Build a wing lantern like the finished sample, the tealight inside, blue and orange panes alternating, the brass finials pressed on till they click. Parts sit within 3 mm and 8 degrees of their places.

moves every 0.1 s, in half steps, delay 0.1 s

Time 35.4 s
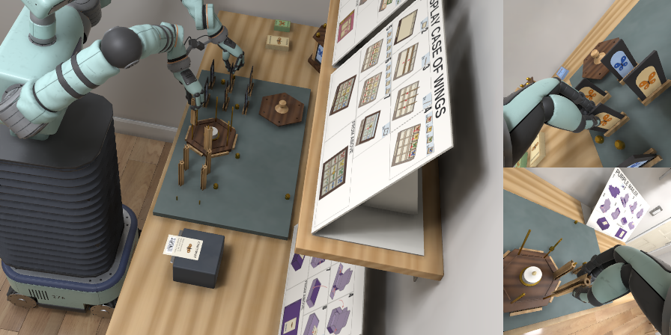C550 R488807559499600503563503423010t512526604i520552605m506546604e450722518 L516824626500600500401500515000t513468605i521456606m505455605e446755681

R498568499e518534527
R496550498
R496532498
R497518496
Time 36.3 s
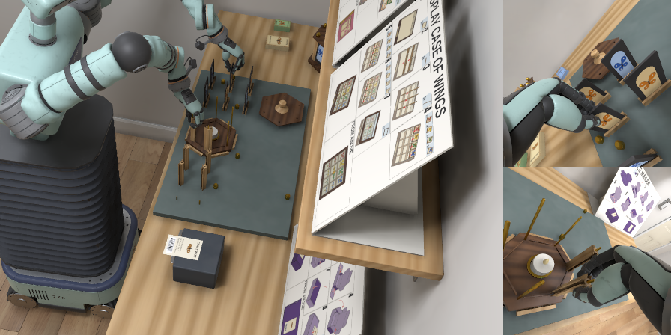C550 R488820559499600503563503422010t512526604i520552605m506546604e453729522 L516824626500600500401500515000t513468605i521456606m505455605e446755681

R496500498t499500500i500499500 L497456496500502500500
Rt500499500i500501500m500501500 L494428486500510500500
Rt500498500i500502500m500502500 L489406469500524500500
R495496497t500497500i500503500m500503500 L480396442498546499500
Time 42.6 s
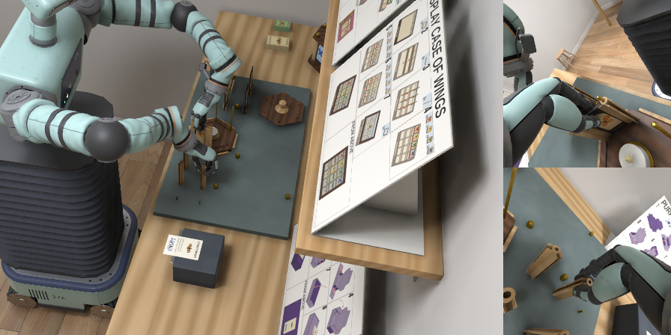C550 R499822517500600500599500483005t512528605i520544606m505546605e446739463 L494820555500600498553502585002t513470605i521457606m505454605e475784638

R499430506 L497478501t500502500i500497500m500497500
R503406515500504500500 L498460504498498499500t500505500i501491500m500494500
R515396544500516500500e496438552 L498452517498482499500t500508499i501483499m500492500
R528400576499528502500 L499452538500462500500t500506499i500486498m500494500
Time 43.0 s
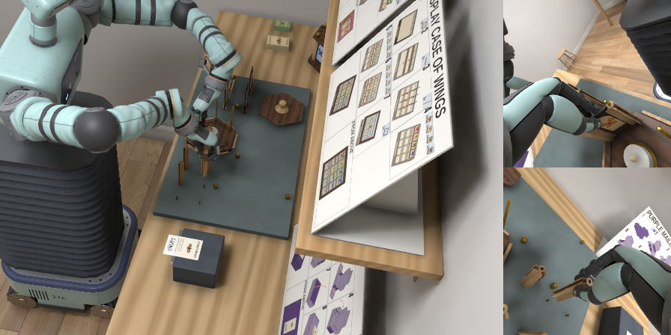C550 R501804521500600500598500478005t512528605i520544606m505546605e443728468 L494813556501600497548502588013t512474605i521451606m505447605e475780641

R536418600499534502500 L501470568502432501500t500503499i499493499
R540444611499538502500 L503490589500406500500
R541470612497540501500 L501496598499394502500i500501501
R539488603498538499500 L500496597499392502500
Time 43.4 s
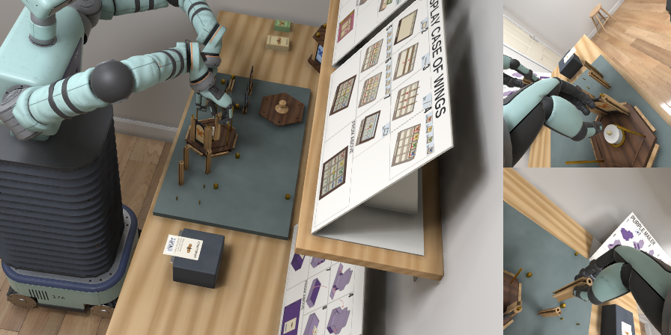C550 R509792541498600499589501455005t512528605i520544606m505546605e447721488 L495810571502600499496501600021t512477604i520443605m505444605e469775658

R530498576500530500500 L500498595499392502500i500501500
R518500548501518498500 L500498592499392502500
R508500520501508498500 L500504590501394503500
R501502503 L503510585501398503500
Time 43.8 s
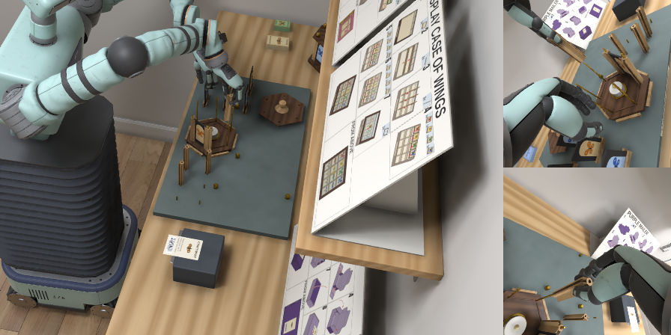C550 R515792556498600499578501438005t512528605i520544606m505546605e452725514 L495810595501600499418501557020t512477604i520444605m505444605e451763679

R499502497501500498500 L504520567499420502500
L503528547500446500500
L501522523502472501500
L500508504
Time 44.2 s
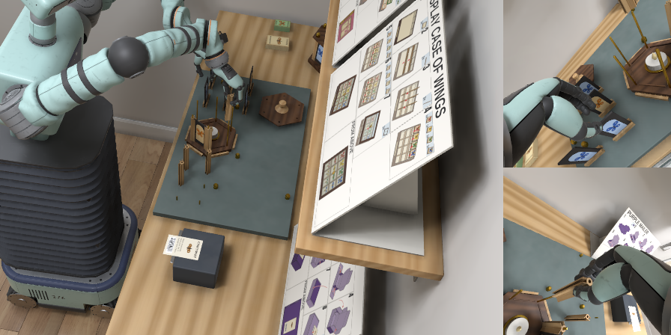C550 R515792556498600499578501438005t512528605i520544606m505546605e453726514 L496816606500600498401501517020t512477604i520444605m505444605e448763681

L496500498
R496496495 L496498498
hold
hold
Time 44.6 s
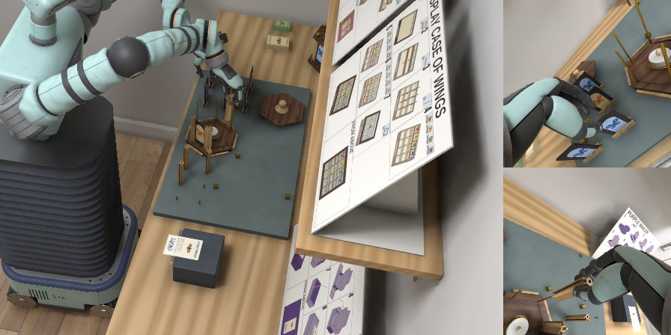C550 R515792556498600499578501438005t512528605i520544606m505546605e452725514 L496816606500600499401501516020t512477604i520444605m505444605e448763681

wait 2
L497496496
R496498495 L498496495
hold
R497496496
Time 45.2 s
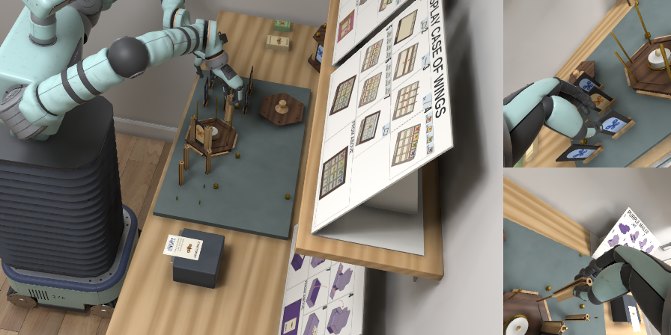C550 R515792556498600499578501438005t512528605i520544606m505546605e452725514 L496816606500600499401500517020t512477604i520444605m505444605e449763681

hold
hold
R496496498502500496500
R495496497504500493500
R496498495503500495500
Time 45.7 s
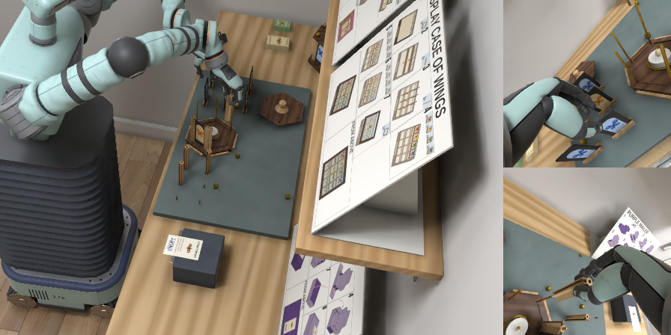C550 R515792556500600500578500438005t512528605i520544606m505546605e452724513 L496816606500600499401500517020t512477604i520444605m505444605e449763681

R497502496
R498504499
R498504499
R496506498
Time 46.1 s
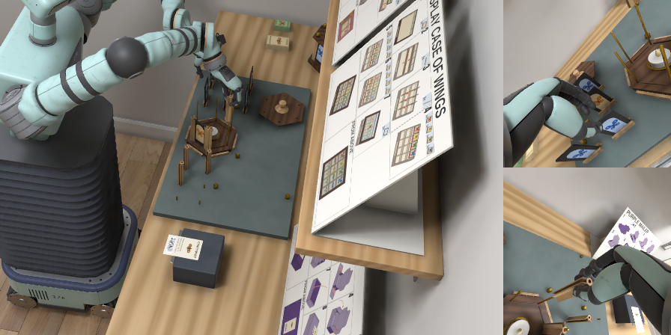C550 R515793556502600501578499438005t512528605i520544606m505546605e452725513 L496816606500600499401500517020t512477604i520444605m505444605e449763681

R496506498
R497502496
hold
hold
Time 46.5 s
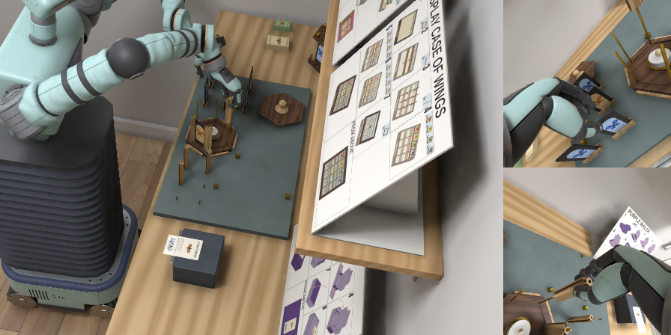C550 R515795556502600501578499438005t512528605i520544606m505546605e453725513 L496816606500600499401500516020t512477604i520444605m505444605e449763681

hold
R496514498501500498500 L499506497502498501500t500496500i500504500m500505500
R496534498 L499516497
R498554499 L499524497503498499500t500496500i500504500m500505500
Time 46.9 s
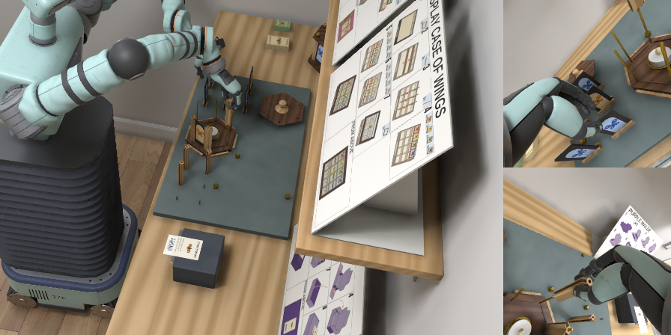C550 R514797556502600501579499438005t512528605i520544606m505546605e453726513 L496817606500600500401500516017t513476604i520446605m505447605e449764680

R498570499 L498528499t500497500i500504500m500505500
R498576499 L498522499t500497500i500504500m500505500
R496568498 L498512499t500497500i500505500m500505500
R496550498499500497500 L496504498t500496500i500505500m500505500
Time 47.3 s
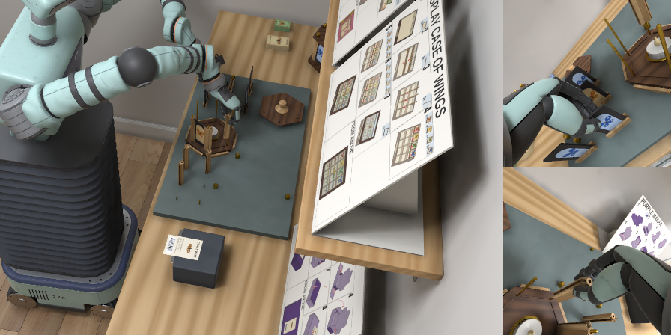C550 R515815556502600501579499438005t512528605i520544606m505546605e458735515 L497823606500600501401500515006t513471604i520452605m505453605e450768680

R496532498 Li500505500m500505500
R496518498 Lt500496500i500505500
R498508499 Lt500499500i500501500m500501499
Lt500498499i499500499
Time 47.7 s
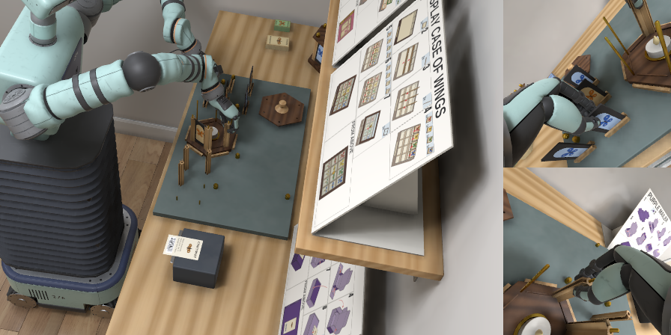C550 R515820556503600501579498438005t512528605i520544606m505546605e459737516 L497824606500600501401500515001t513470605i520456606m506456606e451768680

Lm500501499
Lt500496499i500501500m500503499
hold
R497498496
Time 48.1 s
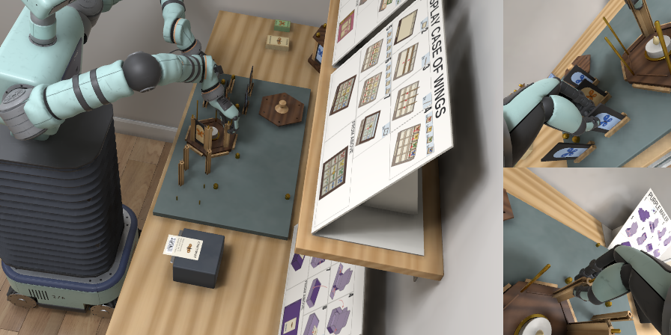C550 R515820556503600501579498438005t512528605i520544606m505546605e459738516 L497824606500600501401500515000t513469604i520456606m506456606e451768680

hold
Ri500499499m500500499
R498498499t500501500i500499500m500499500
R498500499t500499500i500501500m500501500
Rt500498500i500501500m500501500
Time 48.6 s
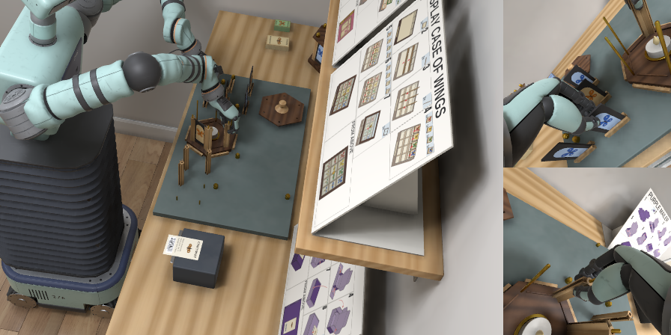C550 R515820556503600501579498438006t512527605i521545606m505547605e459738516 L497824606500600501401500515000t513469605i520456606m506457606e451768680

R496494498t500498500i500503500m500502500
R496478498t500498500i500504500m500503500
R498462499t500495500i500510500m500507500 L496494498
R497460496t501491500i501520498m500511500 L496480498
